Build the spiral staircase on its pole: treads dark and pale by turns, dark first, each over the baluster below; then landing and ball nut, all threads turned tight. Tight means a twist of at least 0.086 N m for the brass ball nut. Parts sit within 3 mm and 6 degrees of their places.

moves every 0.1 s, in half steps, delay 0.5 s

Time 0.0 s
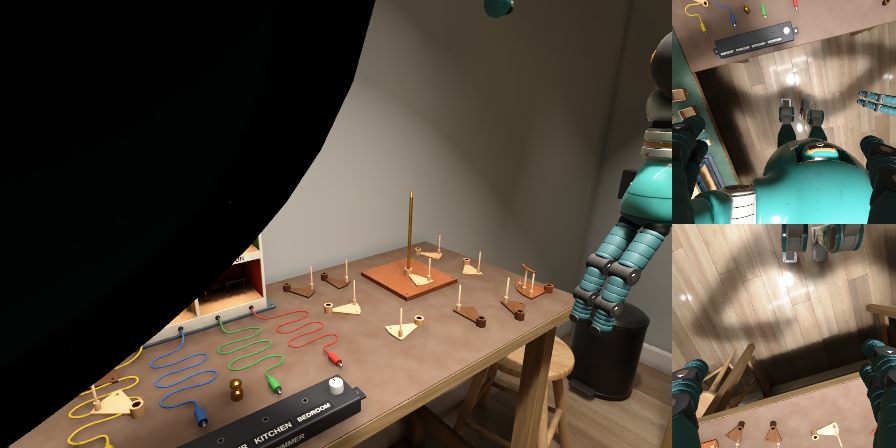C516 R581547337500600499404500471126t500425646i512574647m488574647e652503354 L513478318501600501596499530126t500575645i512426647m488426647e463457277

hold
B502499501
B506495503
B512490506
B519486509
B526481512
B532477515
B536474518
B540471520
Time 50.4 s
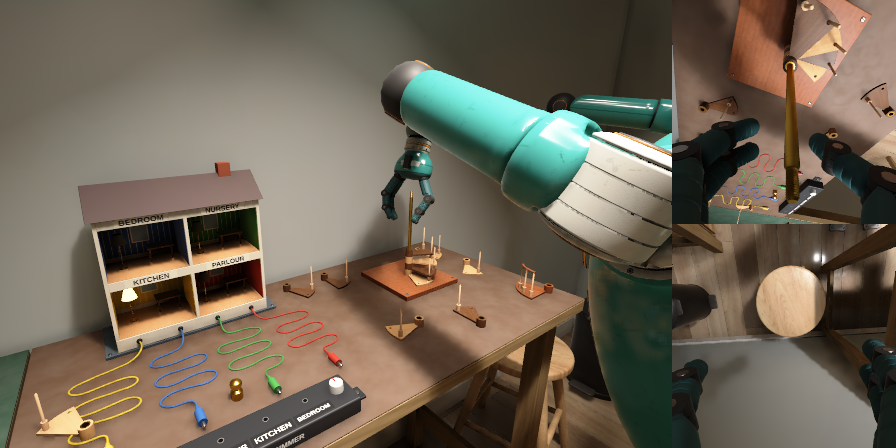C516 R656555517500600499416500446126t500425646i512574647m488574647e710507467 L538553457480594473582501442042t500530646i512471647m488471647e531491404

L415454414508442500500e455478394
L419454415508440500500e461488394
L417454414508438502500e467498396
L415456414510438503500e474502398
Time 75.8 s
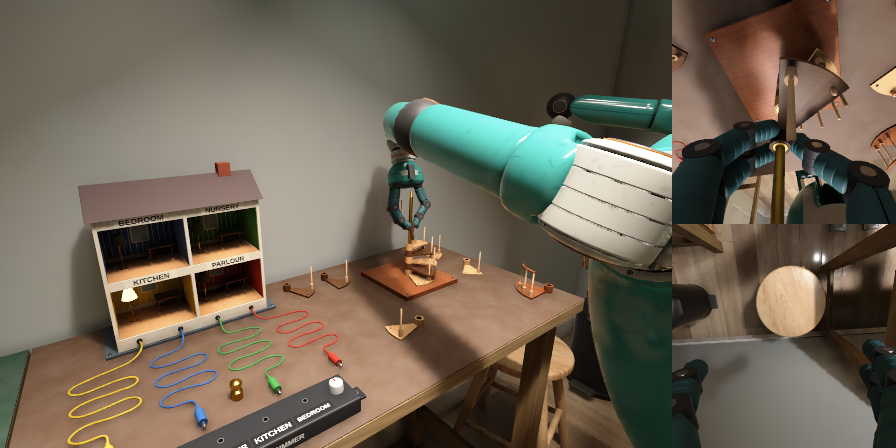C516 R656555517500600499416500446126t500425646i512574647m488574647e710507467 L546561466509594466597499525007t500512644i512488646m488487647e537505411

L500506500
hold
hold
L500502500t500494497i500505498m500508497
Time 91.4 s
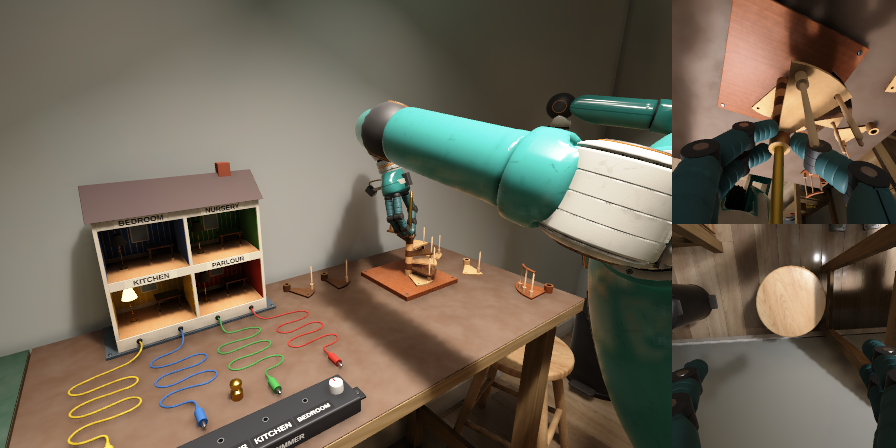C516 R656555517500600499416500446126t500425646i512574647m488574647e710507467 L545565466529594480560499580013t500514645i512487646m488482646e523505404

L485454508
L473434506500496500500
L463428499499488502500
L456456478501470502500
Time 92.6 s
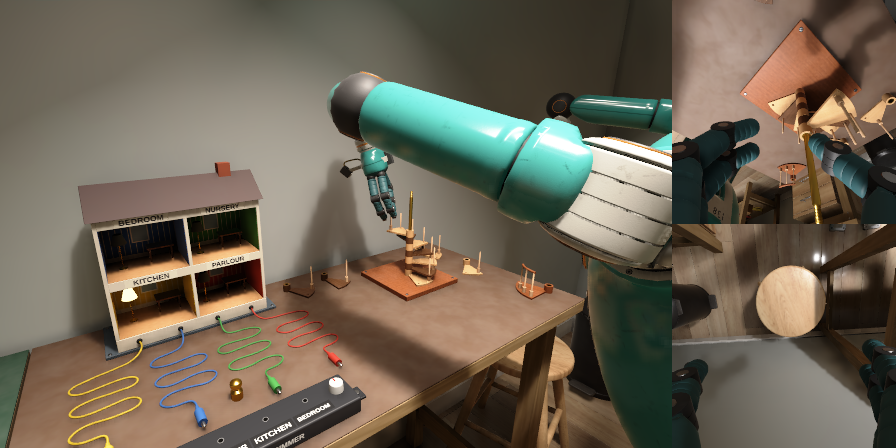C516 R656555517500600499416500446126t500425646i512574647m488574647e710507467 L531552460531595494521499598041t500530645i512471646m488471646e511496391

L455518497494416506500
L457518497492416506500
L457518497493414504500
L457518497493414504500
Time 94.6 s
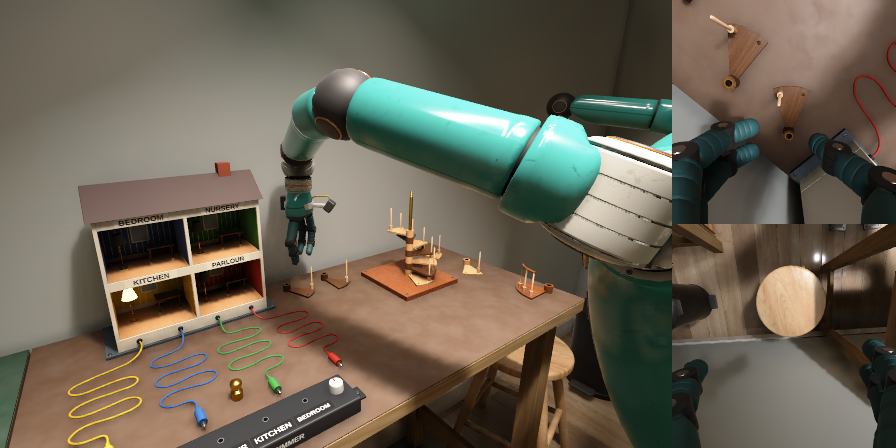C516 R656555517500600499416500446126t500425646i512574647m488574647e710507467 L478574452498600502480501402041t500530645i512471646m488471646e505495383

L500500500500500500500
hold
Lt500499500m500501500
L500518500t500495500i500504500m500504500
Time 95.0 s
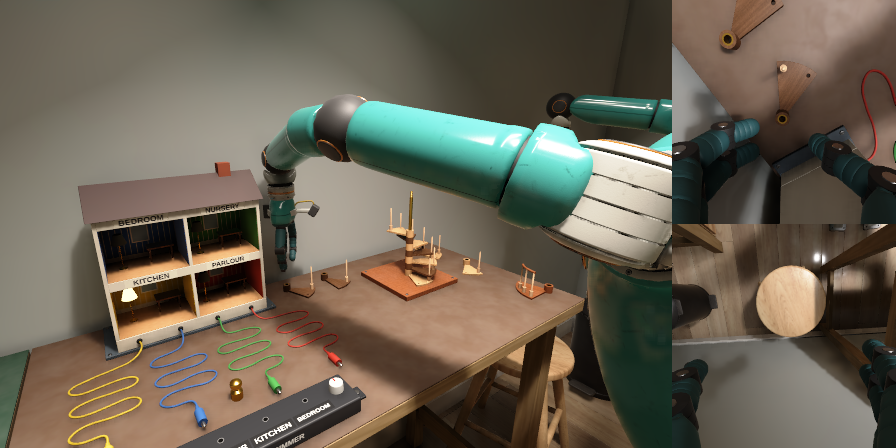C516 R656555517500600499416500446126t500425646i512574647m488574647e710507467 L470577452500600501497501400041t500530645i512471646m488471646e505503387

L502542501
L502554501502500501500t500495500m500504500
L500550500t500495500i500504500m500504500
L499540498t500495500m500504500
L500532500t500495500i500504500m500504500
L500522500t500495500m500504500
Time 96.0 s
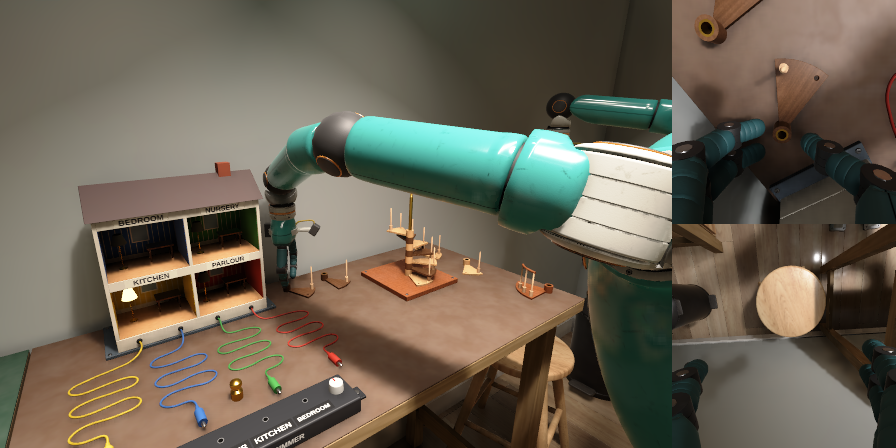C516 R656555517500600499416500446126t500425646i512574647m488574647e710507467 L470589452500600502497502400028t500522645i512477646m488477646e504509387

Lt500496500i500503500m500504500
Lt500496500i500503500m500504500
Lt500501500i500503501m500499500
Lt500501500i500503501
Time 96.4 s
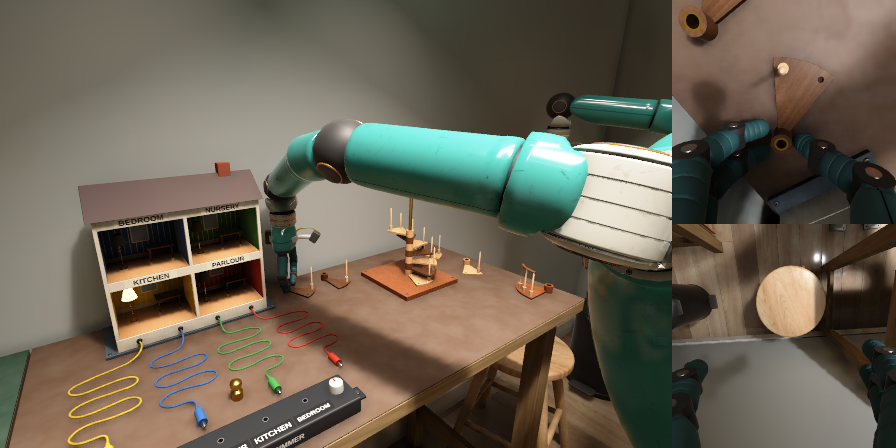C516 R656555517500600499416500446126t500425646i512574647m488574647e710507467 L470593452500600502497502400018t500516645i512480646m488482646e504511388

Li500504501
Li500505500
Li500506500
Lt500497499i500502499m500501500
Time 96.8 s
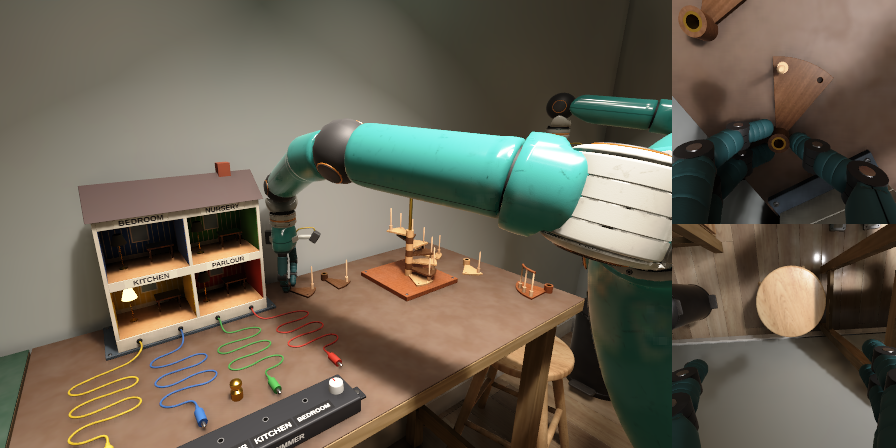C516 R656555517500600499416500446126t500425646i512574647m488574647e710507467 L470593452500600502497502400011t500513646i512483646m488485646e504511388

L502482501t500495498i500501498m500503499
L504458501500502500500t500494498i500501498
L519438506500520500500i500502499m500504499
L541434508498544499500t500495498i500504499
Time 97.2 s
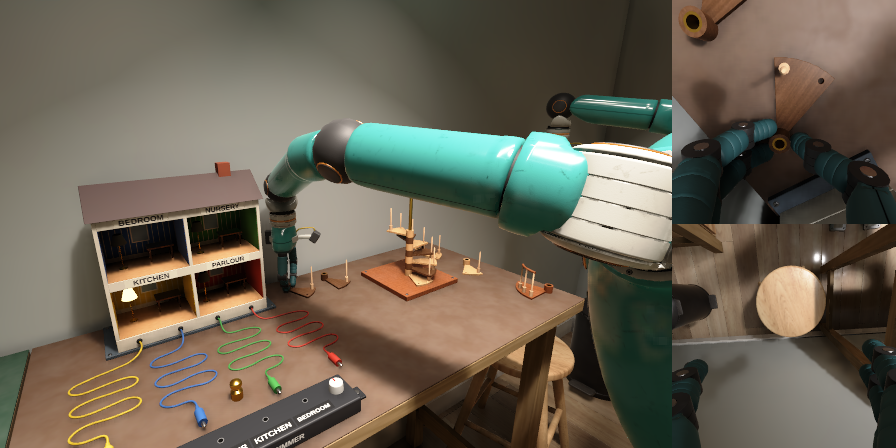C516 R656555517500600499416500446126t500425646i512574647m488574647e710507467 L470593452500600502497502400012t500514646i512486647m488484646e504511388

L557434511498566499500m500505499
L563438513500582500500
L561442512500588500500
L559444512500588500500t500494498m500506498e511460497
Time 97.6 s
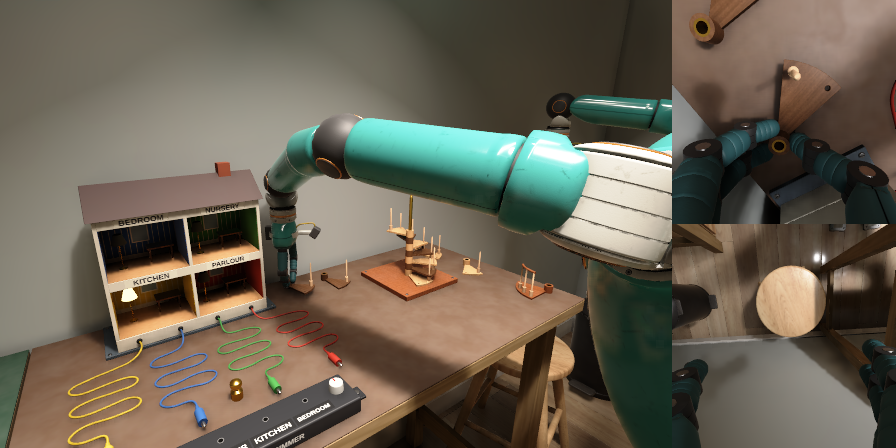C516 R656555517500600499416500446126t500425646i512574647m488574647e710507467 L471588452500600502497502400009t500512645i512488646m488484646e504509387

L553448510498588499500i500504499
L553450512498588499500t500493497i500505498m500507497
L549454511498588499500
L549454511500588500500
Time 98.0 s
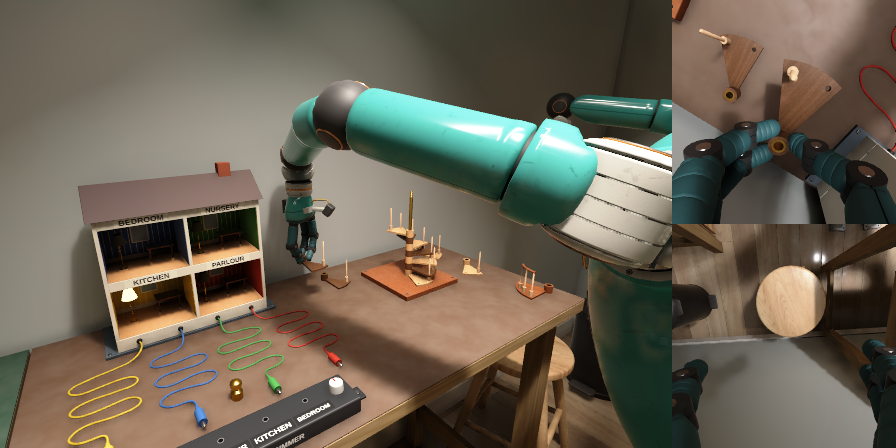C516 R656555517500600499416500446126t500425646i512574647m488574647e710507467 L482574454500600502453501412008t500511645i512489646m488484646e505498384

L547456510500588500500t500493497m500507498
L550456509498588499500
L549454511498588499500
L549454511499588498500
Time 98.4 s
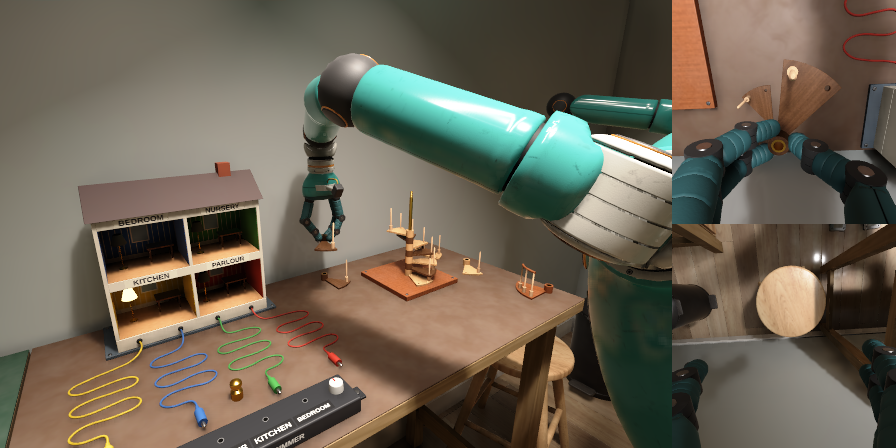C516 R656555517500600499416500446126t500425646i512574647m488574647e710507467 L494563456500600501409500460007t500511645i512489646m488485646e507491383

L551454511500588500500e517482507
L552454509500588500500e519480508
L557452511500590500500t500495498i500503499m500506498e520484510
L561456512500588500500e523486515
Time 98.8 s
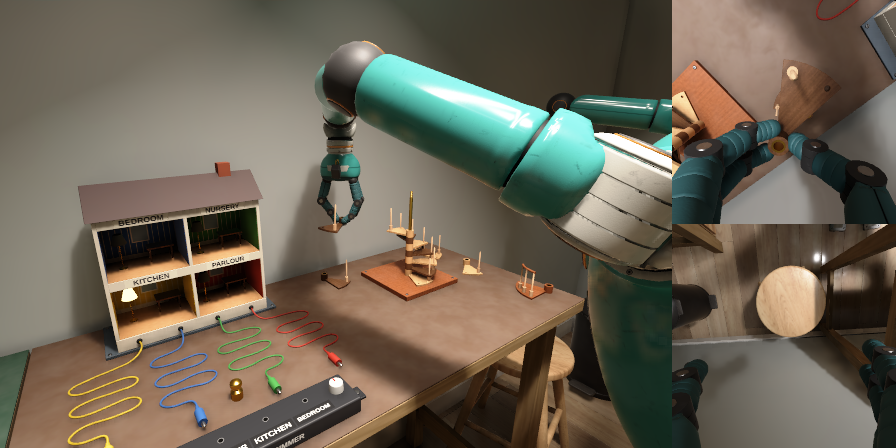C516 R656555517500600499416500446126t500425646i512574647m488574647e710507467 L504553458499600501403499525007t500511645i512489646m488485646e509487383

L571464513500586500500t500494498m500507498
L583474515500586500500
L581488514500572500500t500495498i500502499m500506498
L573496514500554500500
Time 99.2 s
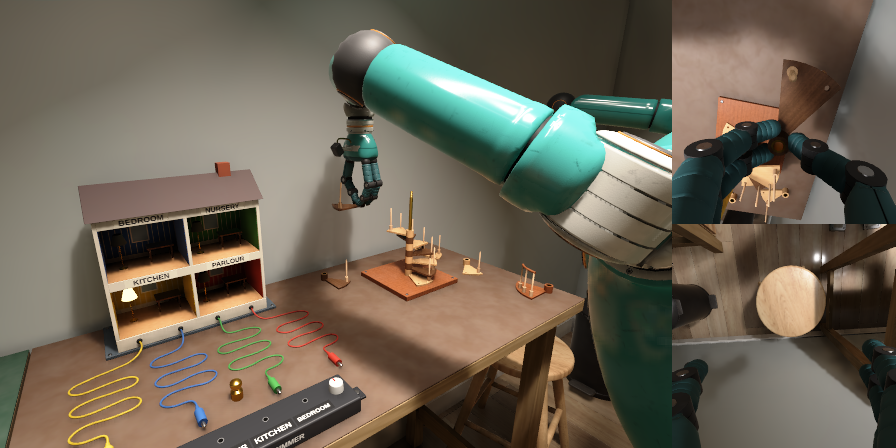C516 R656555517500600499416500446126t500425646i512574647m488574647e710507467 L516543460499600501439499579007t500511645i512489646m488485646e513483385

L557502511500532500500
L544504507500514500500
L524502503
L510500501
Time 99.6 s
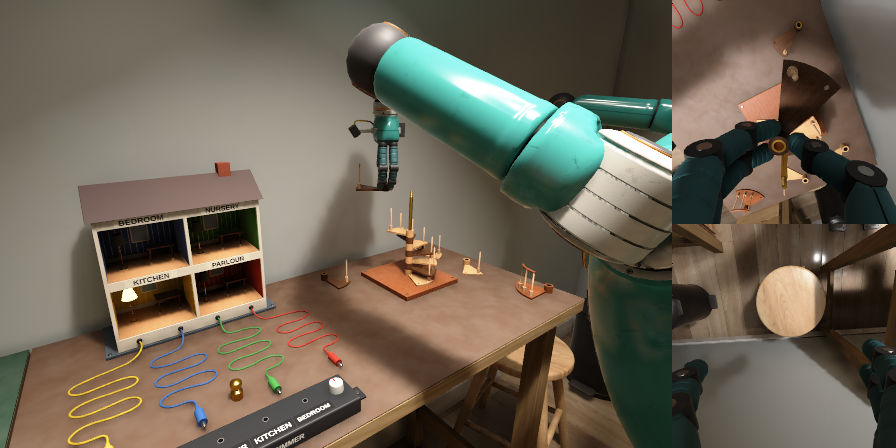C516 R656555517500600499416500446126t500425646i512574647m488574647e710507467 L531535463499600501501499600007t500511645i512489646m488485646e518481389

hold
hold
L495506503497488497500
L495512503493480496500t500492497i500505499m500508497
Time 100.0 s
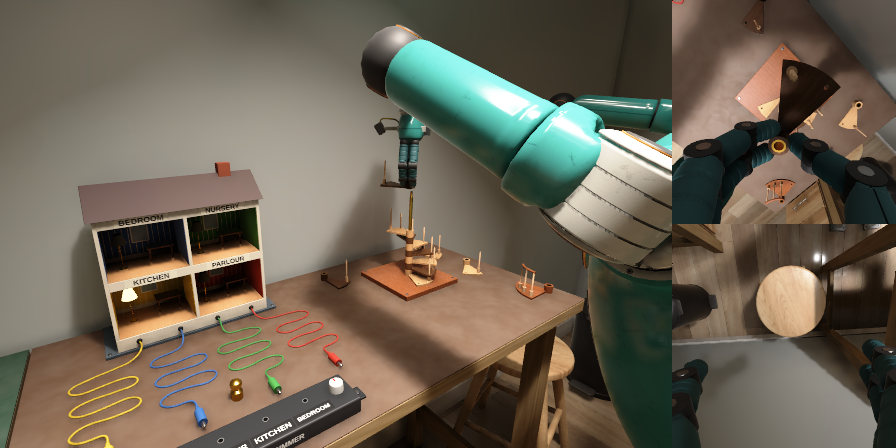C516 R656555517500600499416500446126t500425646i512574647m488574647e710507467 L544535465499600501528499596008t500511645i512489646m488485646e523481393

L498516501494486498500t500490496i500506498m500510496
L498516501
L500518500
L500520500
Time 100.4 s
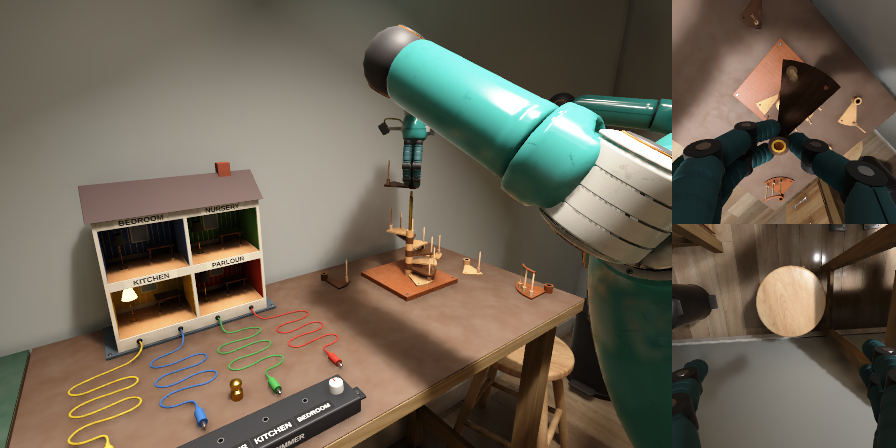C516 R656555517500600499416500446126t500425646i512574647m488574647e710507467 L546535466499600501528499596008t500511645i512489646m488485646e523481394

L500524500
L500526500
L500530500
L500532500
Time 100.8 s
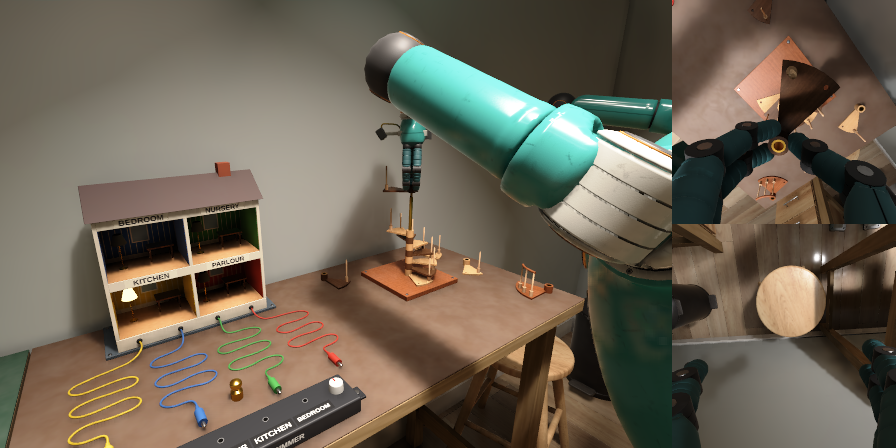C516 R656555517500600499416500446126t500425646i512574647m488574647e710507467 L545538466501600498519502598007t500511645i512489646m488485646e524483395

L500526500
L500518500e502498501
Le502498501
hold
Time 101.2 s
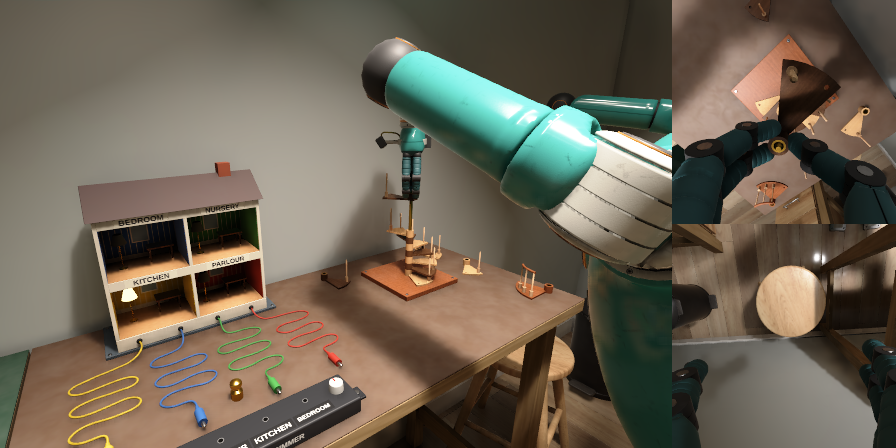C516 R656555517500600499416500446126t500425646i512574647m488574647e710507467 L545543466501600498519502598006t500511645i512489646m488485646e523485396

hold
hold
L500502500500498500500
L500504500500496500500
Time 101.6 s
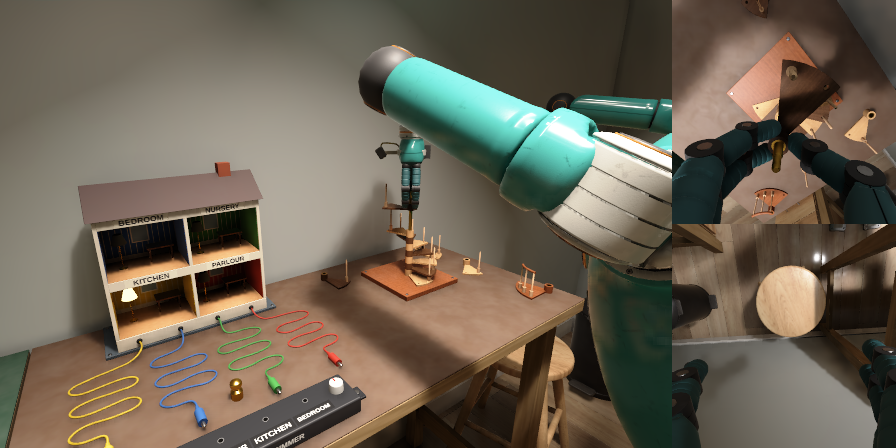C516 R656555517500600499416500446126t500425646i512574647m488574647e710507467 L545548466501600498519502598006t500511645i512489646m488485646e522487396

L500508500
L500508500500502500500
L500506500500508500500
L500502500500512500500
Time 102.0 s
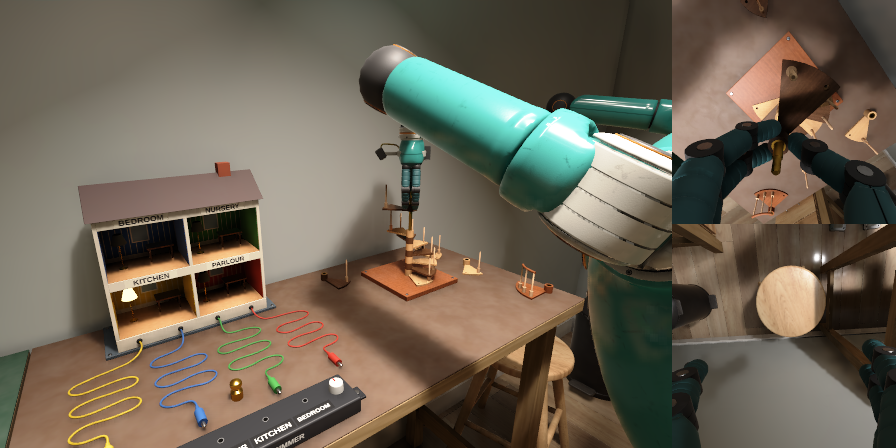C516 R656555517500600499416500446126t500425646i512574647m488574647e710507467 L545548466501600498519502598006t500511645i512489646m488485646e522487396

L500500500500514500500
L500500500500514500500
L500502500500512500500
L500502500500510500500
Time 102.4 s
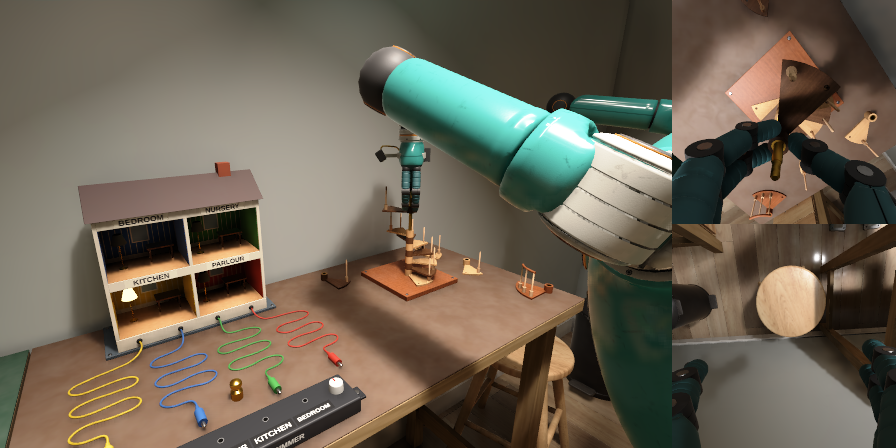C516 R656555517500600499416500446126t500425646i512574647m488574647e710507467 L545550466501600498518502598006t500511645i512489646m488485646e522487396

L500504500
L500506500500500500500
L500506500i500504499m500511496
hold
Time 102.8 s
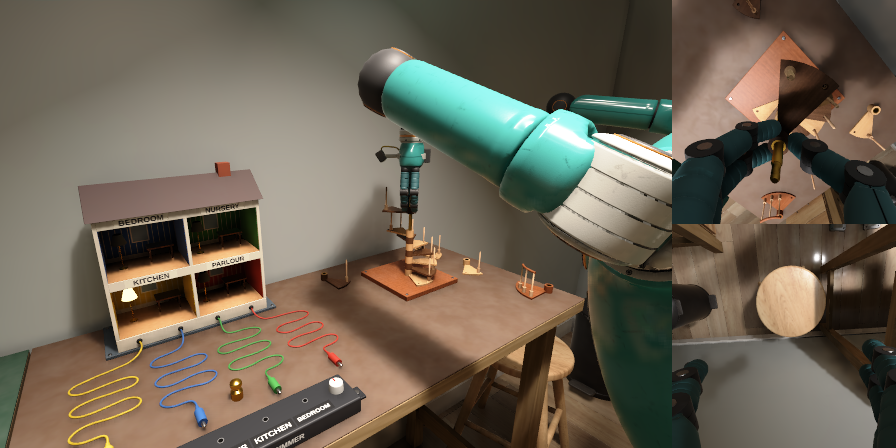C516 R656555517500600499416500446126t500425646i512574647m488574647e710507467 L545550466500600498527502596006t500511645i512489646m488485646e521488396

hold
hold
L500508500500496500500
L500516500500494500500
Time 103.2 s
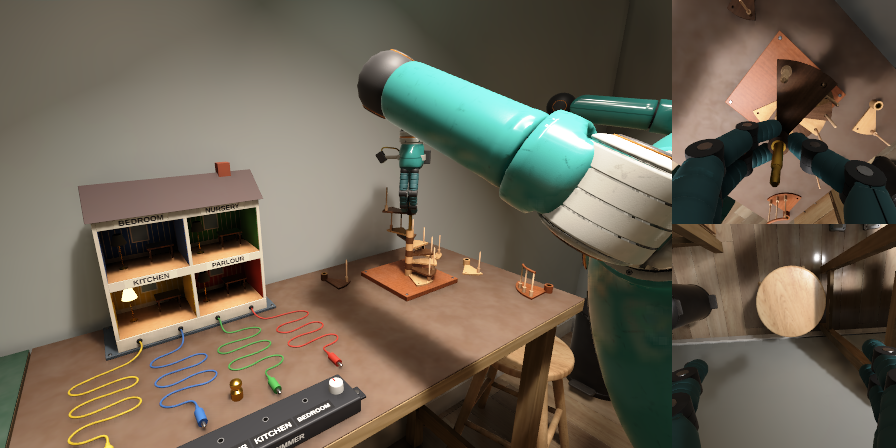C516 R656555517500600499416500446126t500425646i512574647m488574647e710507467 L545551466500600498531502595006t500511645i512490646m488485646e521488396

L500524500498492499500
L500530500500492500500
L500532500500492500500
L499530498500492500500
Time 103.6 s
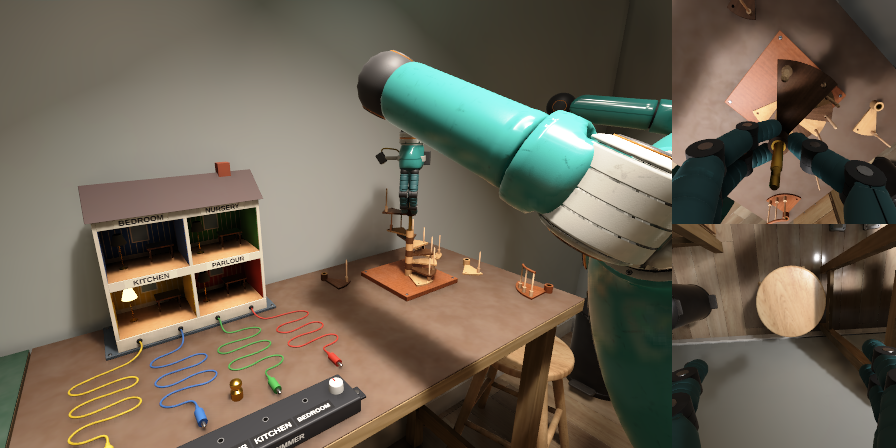C516 R656555517500600499416500446126t500425646i512574647m488574647e710507467 L545551466500600498531502595006t500511645i512490646m488485646e521489396

L500522500
L500514500
hold
Lt500489495m500512495
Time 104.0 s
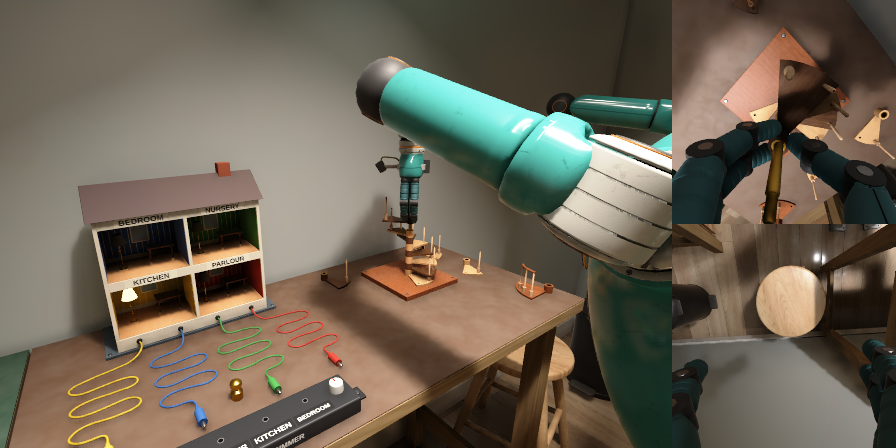C516 R656555517500600499416500446126t500425646i512574647m488574647e710507467 L545557466501600498525502597006t500511645i512490646m488485646e521491397

Lt500488494i500505498m500513494
Lt500486494i500507498m500514494
Lt500489495i500505498m500511496
L500502500t500497499i500502500m500504499
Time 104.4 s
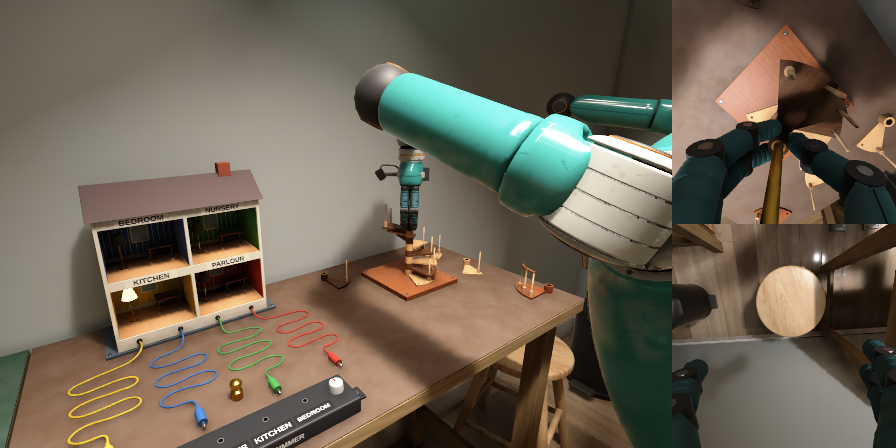C516 R656555517500600499416500446126t500425646i512574647m488574647e710507467 L545561466501600498522502598006t500511645i512490646m488485646e520493397

L500500500t500501500i500499500m500499500
Lt500502500i500497500m500498500
L500500500t500503500i500496500m500497500
Lt500504500i500495500m500496500
Lt500511500i500488500m500490500
Li500490500m500492500
Li500493500m500497500
L500496500t500504500i500496500m500499500
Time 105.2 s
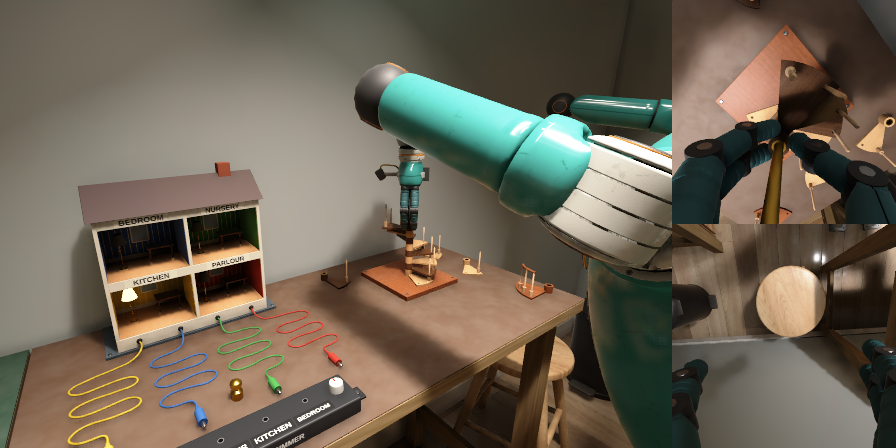C516 R656555517500600499416500446126t500425646i512574647m488574647e710507467 L545561466501600498522502598010t500513645i512488646m488483646e520493398

L500474500t500507500i500493500m500496500
L500446500i500494500
L502416501
L507400496500496500500e520450489
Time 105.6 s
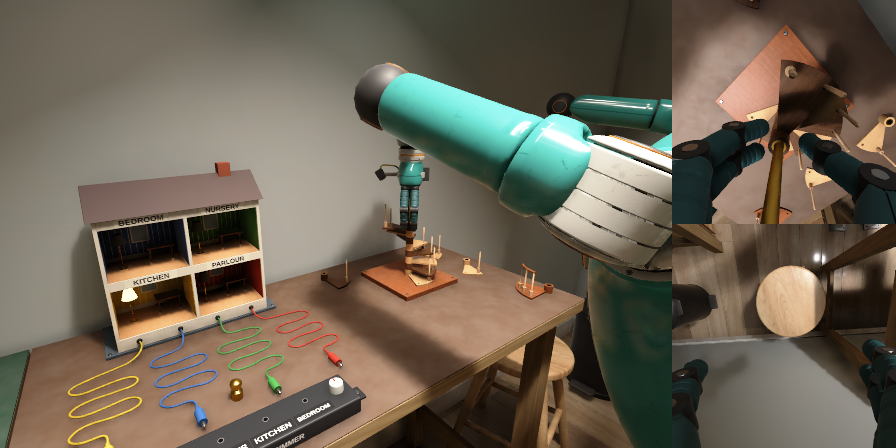C516 R656555517500600499416500446126t500425646i512574647m488574647e710507467 L545561466501600498522502597029t500522645i512478646m488475646e520493397

L531430482500480500500
L557476471500458500500
L568522477500436500500
L569544492500420500500
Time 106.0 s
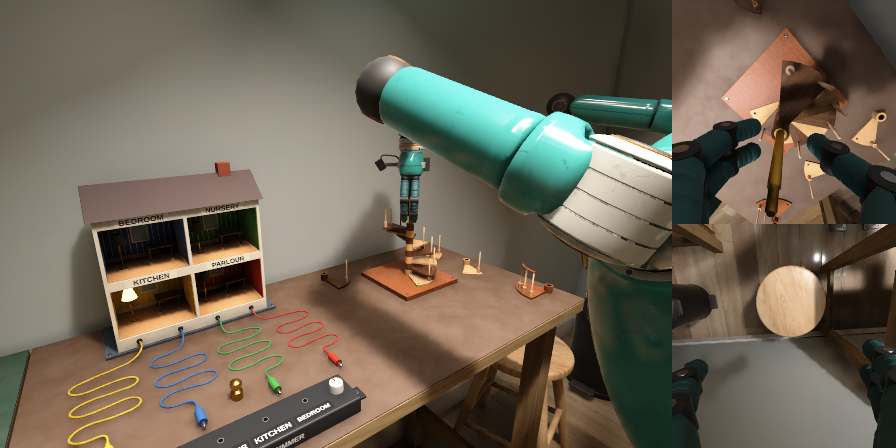C516 R656555517500600499416500446126t500425646i512574647m488574647e710507467 L545553466501600498522502597040t500529645i512472646m488472646e521490397

L561554512500414500500
L552552528502412501500
L546550535502412501500e552508537
L543548538500412500500
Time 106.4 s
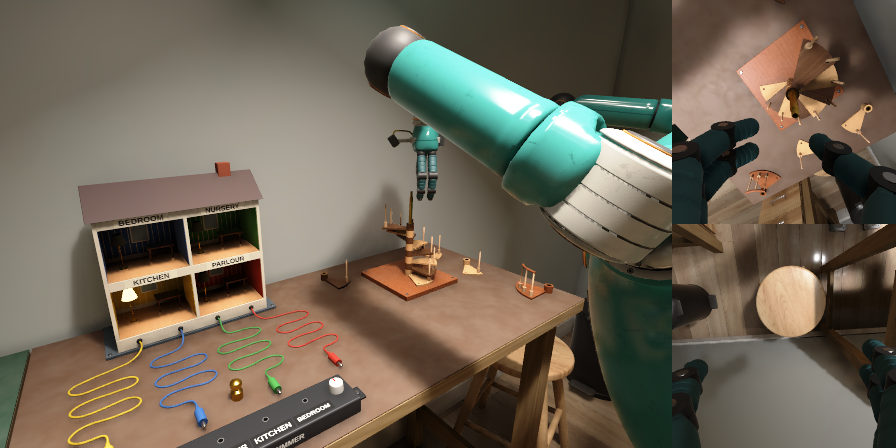C516 R656555517500600499416500446126t500425646i512574647m488574647e710507467 L553541462501600498500502600042t500530645i512471646m488471646e524481394

L543548538500412500500
L545548539501412502500
L546552541501414502500
L549554544500416500500
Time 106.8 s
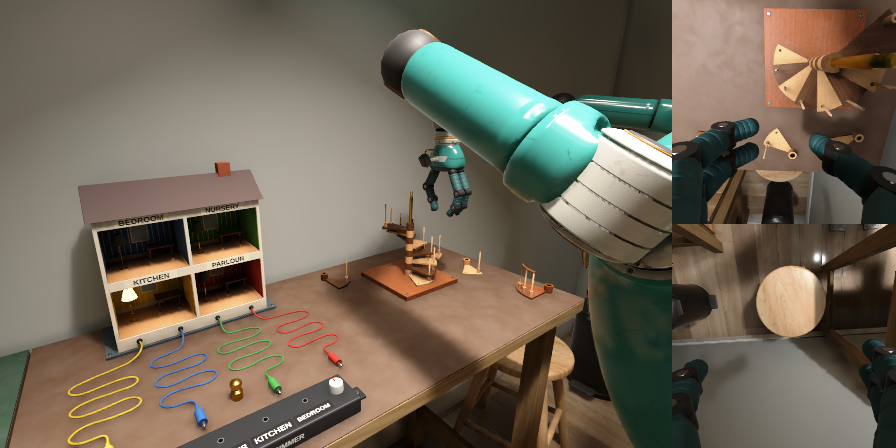C516 R656555517500600499416500446126t500425646i512574647m488574647e710507467 L566552465502600500441501580042t500530645i512471646m488471646e530481399

L547554544500426500500
L544550541501438502500
L538542532501458502500
L530532526502478501500
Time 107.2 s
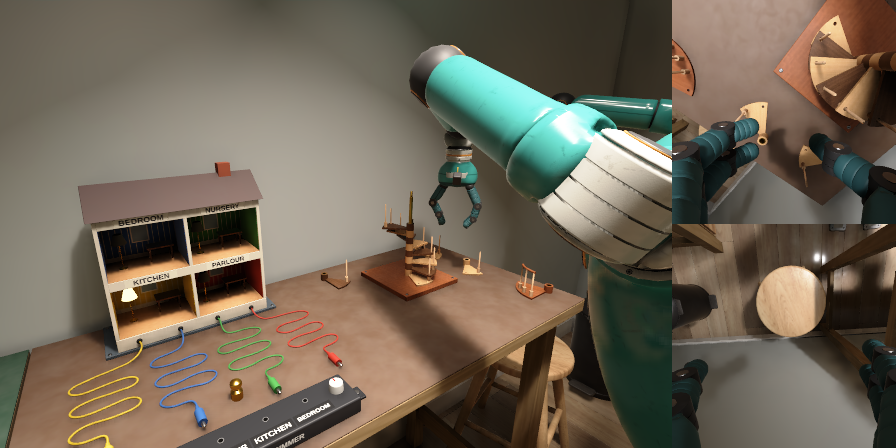C516 R656555517500600499416500446126t500425646i512574647m488574647e710507467 L576563474501600501404501527042t500530645i512471646m488471646e543485407

L517518513
hold
L500500500500500500500
hold
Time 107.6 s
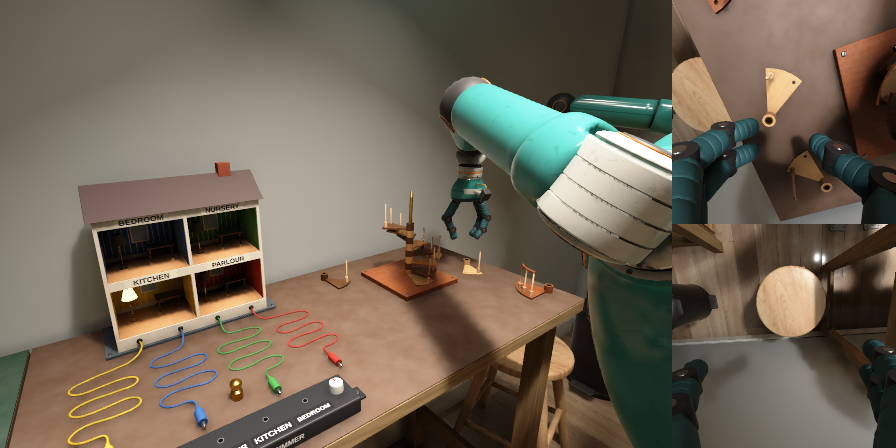C516 R656555517500600499416500446126t500425646i512574647m488574647e710507467 L586574483500600501403500476042t500530645i512471646m488471646e557496415

hold
L498526499t500496500i500504500m500503500
L498550501i500505500m500504500
L500556500t500496500
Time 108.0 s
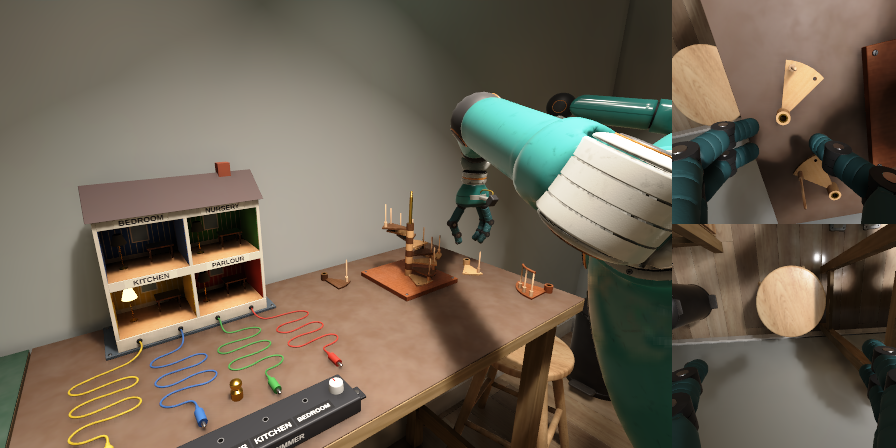C516 R656555517500600499416500446126t500425646i512574647m488574647e710507467 L589578485500600501405501470042t500530645i512471646m488471646e563502417

L500546500t500496500i500505500m500504500
L500536500t500496500i500505500m500504500
L500528500t500496500i500505500m500504500
L500518500t500496500i500505500m500504500
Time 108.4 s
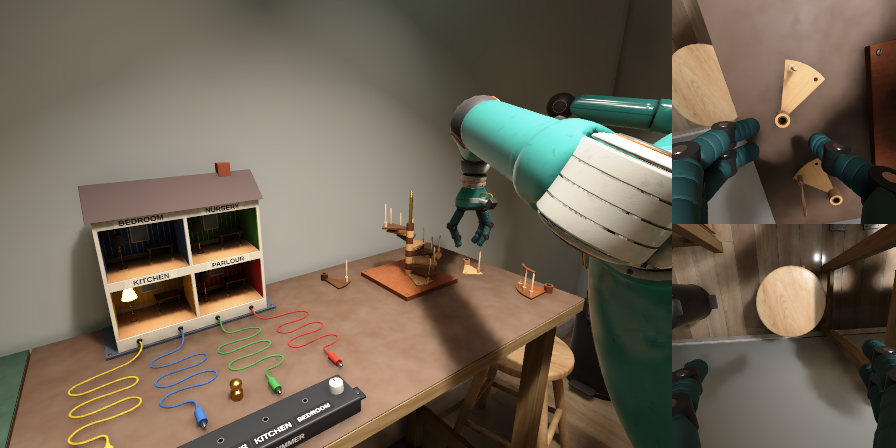C516 R656555517500600499416500446126t500425646i512574647m488574647e710507467 L589582485500600501405500470039t500528645i512473646m488472646e563503417

L500512500t500496500i500505500m500504500
Lt500496500i500505500m500504500
Lt500496500i500505500m500504500
Lt500496500i500505500m500504500
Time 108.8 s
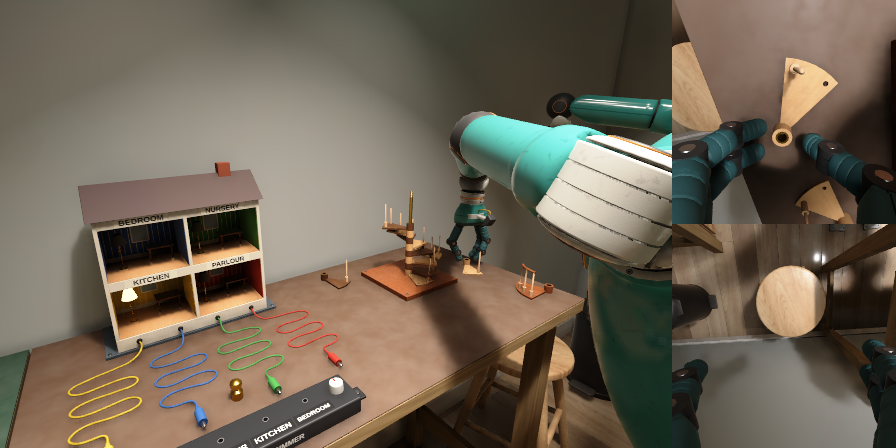C516 R656555517500600499416500446126t500425646i512574647m488574647e710507467 L589591486500600501405500470029t500524645i512478646m488477646e564510418

Lt500496500i500505500m500504500
Lt500496500i500505500m500504500
Lt500496500i500505500m500504500
Lt500501500i500505500m500504500
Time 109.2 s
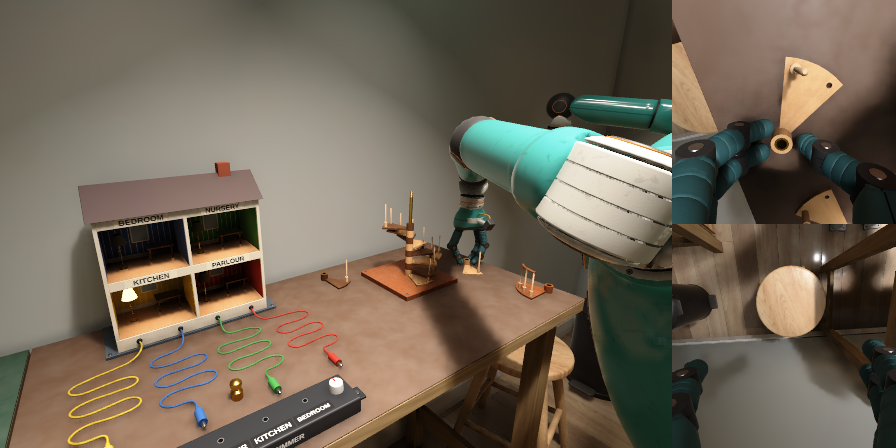C516 R656555517500600499416500446126t500425646i512574647m488574647e710507467 L589593486500600501405500470019t500519645i512484646m488481646e564512418

Lt500499499i500501499m500500499
Lt500495498i500503498m500502499
Lt500490496i500504497m500504498
L500498500i500505498
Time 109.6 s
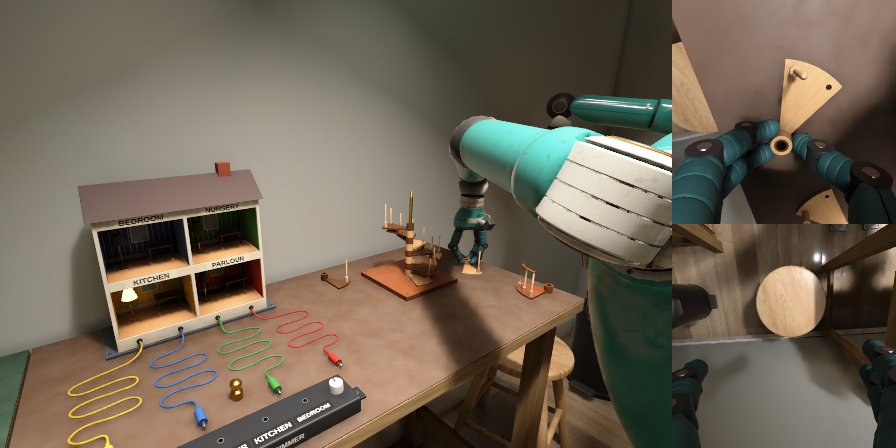C516 R656555517500600499416500446126t500425646i512574647m488574647e710507467 L589593486500600501405500470010t500515645i512489647m488485646e564512418

L500478500m500506498
L498454501500502500500t500494498
L483428501500516500500
L465410500500532500500
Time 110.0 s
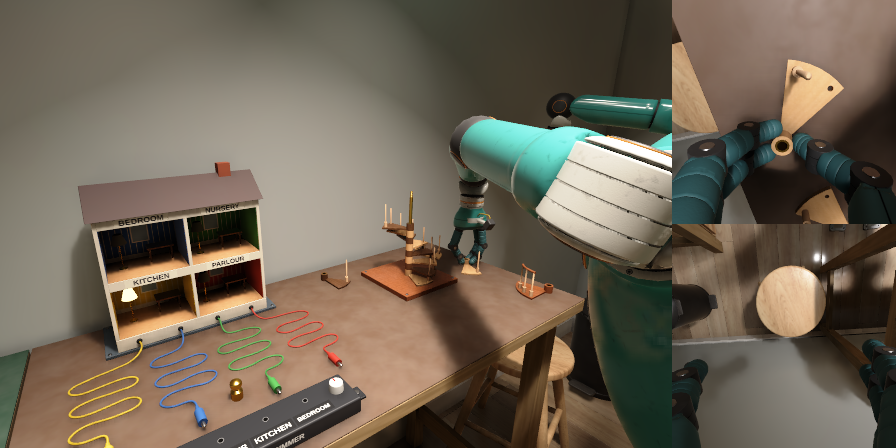C516 R656555517500600499416500446126t500425646i512574647m488574647e710507467 L589593486500600501405500470009t500514645i512491646m488486646e564512418

L454400501500546500500
L449398503498558499500
L449398503498566499500
L449398503500572500500
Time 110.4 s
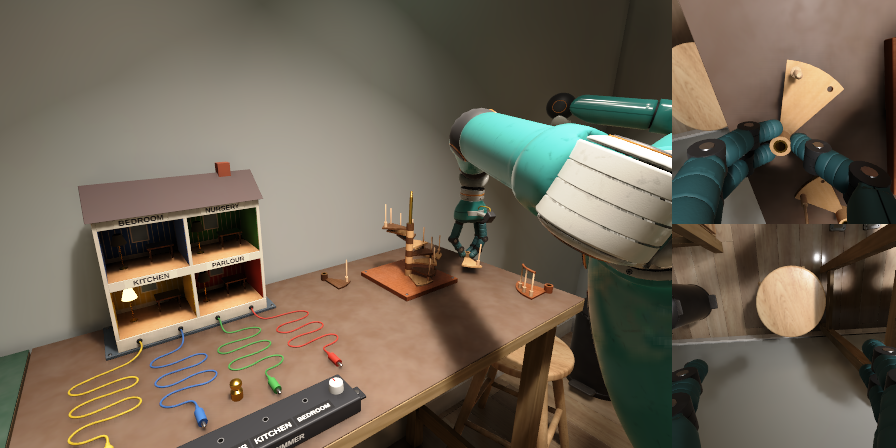C516 R656555517500600499416500446126t500425646i512574647m488574647e710507467 L588586486500600501404500472007t500513644i512491646m488486646e563509418

L449398501500576500500
L448400499500576500500
L441406486500574500500
L433420471499572502500
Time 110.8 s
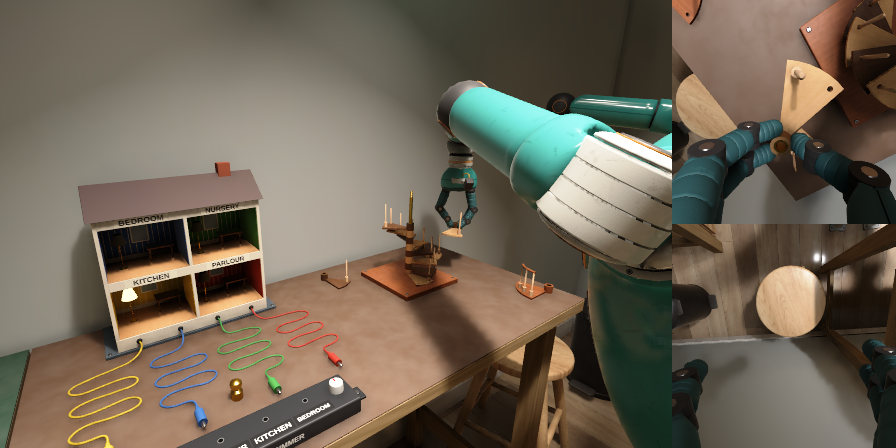C516 R656555517500600499416500446126t500425646i512574647m488574647e710507467 L578564486501600501400500510007t500513645i512491646m488486646e557498415

L432452450499564502500e427446451
L435482432500554500500e404448437
L442500430500542500500e410462437
L452506439500530500500
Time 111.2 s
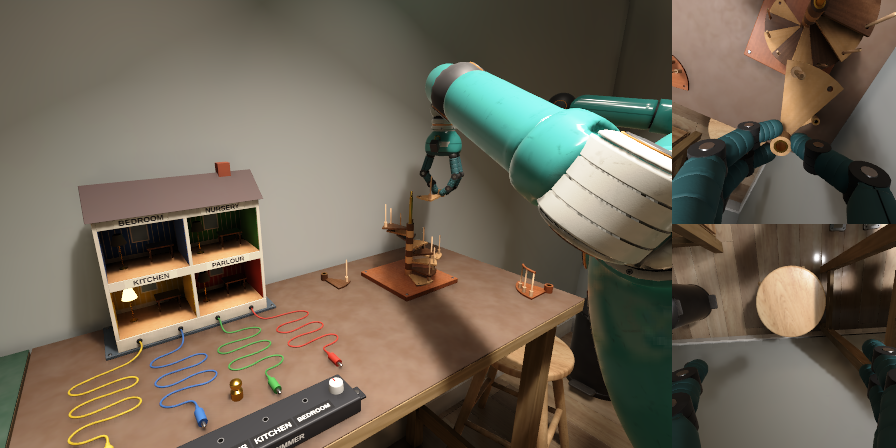C516 R656555517500600499416500446126t500425646i512574647m488574647e710507467 L567542486501600501421500561007t500513645i512491646m488486646e553491412

L466510454498516499500
L478506468
L488504484
L495500494
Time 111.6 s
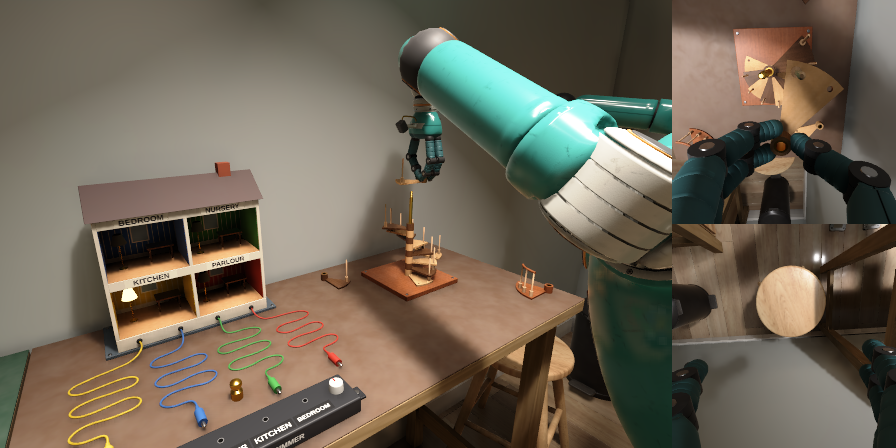C516 R656555517500600499416500446126t500425646i512574647m488574647e710507467 L552533474500600502455499589007t500513645i512491646m488486646e538480402

hold
hold
L499502504489500503500
L498504506480500504500t500489496i500508497m500509497
